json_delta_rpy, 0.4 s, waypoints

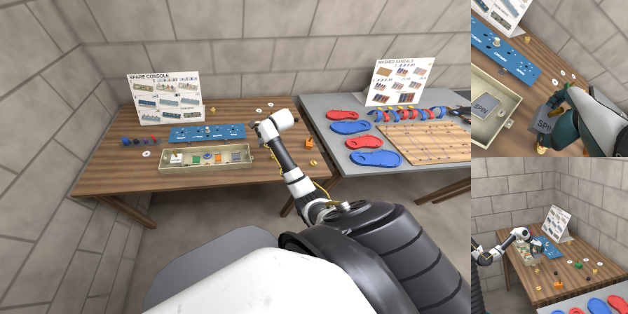R 503 -399 136, 0 0 -100, 94 -34 0, 51, tips 15 11 125, 24 77 126, 6 77 126, -10 42 56, -22 42 51. Base. Head -25 52. Camera 61 -37 704, 55 -26 -79, -42 -91 0

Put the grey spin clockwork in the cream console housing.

{"arm": {"position": {"x": 38.1, "y": 125.7, "z": -11.6}, "rotation": {"roll": 0.1, "pitch": 0.0, "yaw": -0.5}, "grip": 0.38, "thumb": {"thumb_x": 0.8, "thumb_y": 19.1, "thumb_z": -2.1}, "index": {"index_x": -0.8, "index_y": -8.9, "index_z": -1.1}, "middle": {"middle_x": 0.0, "middle_y": -10.1, "middle_z": -2.2}, "ring": {"ring_x": -0.5, "ring_y": -0.5, "ring_z": 0.5}, "little": {"little_x": 0.5, "little_y": -0.4, "little_z": 0.3}}, "base": {"forward": -0.1, "left": -0.1, "turn_left": 0.0}, "head": {"pan": 0.1, "tilt": -0.1}}
